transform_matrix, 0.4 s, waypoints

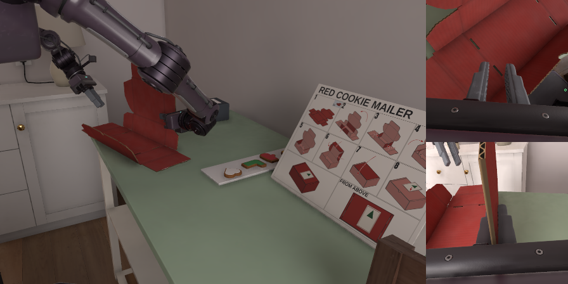R 555 -40 108, 15 98 -12, 99 -15 -1, 2. L 473 220 127, 21 -60 -77, -81 -55 21, 20. Base. Camera -273 -909 475, 73 57 -37, 62 -79 0
right matrix: 0.024 0.988 0.149 0.555 0.115 -0.151 0.982 -0.040 0.993 -0.007 -0.118 0.108; gripper: 0.002
left matrix: 0.554 -0.805 0.211 0.473 -0.576 -0.553 -0.601 0.220 0.601 0.212 -0.771 0.127; gripper: 0.020
base: 0.000 0.000 0.000

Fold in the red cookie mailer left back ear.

right matrix: 0.016 0.988 0.154 0.555 0.119 -0.155 0.981 -0.041 0.993 0.002 -0.120 0.108; gripper: 0.000
left matrix: 0.856 -0.482 0.186 0.540 -0.266 -0.720 -0.641 0.226 0.443 0.500 -0.744 0.120; gripper: 0.000
base: 0.000 0.000 -0.001
